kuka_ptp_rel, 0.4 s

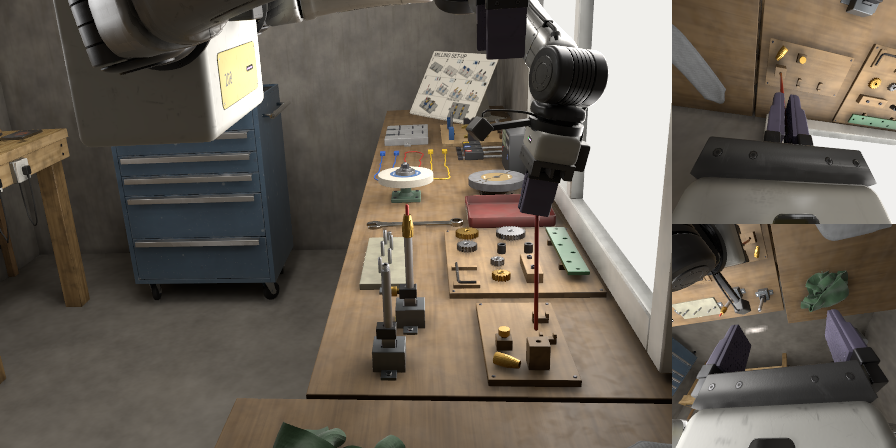R joints 101 41 -83 119 104 -98 80, 424 -146 488, 0 0 -100, 0 -100 0, 94. L joints 95 5 -117 83 111 -69 70, 488 -40 263, -20 1 -98, 0 100 1, 5. Torso joints 668. Camera 327 -931 555, -12 94 -33, 99 10 -7

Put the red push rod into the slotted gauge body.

R: PTP_REL {A1 -0.20, A2 0.08, A3 -0.15, A4 0.12, A5 -0.28, A6 0.15, A7 -0.03}
L: PTP_REL {A1 7.39, A2 7.35, A3 0.26, A4 20.74, A5 -1.56, A6 3.54, A7 11.63}
L: GRIP(0.2)
SET_torso({t1 2.5})
